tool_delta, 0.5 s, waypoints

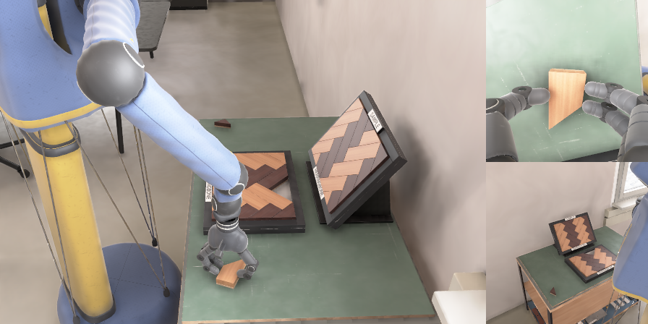R -45 1058 1019, 0 100 1, -94 0 35, 48, tips 0 -36 159, 15 35 160, -15 35 160. Base. Camera 1094, 0 55 83, 100 0 0

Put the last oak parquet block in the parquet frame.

R499500500500500500482t500504499i500496499m500496500 B500500500
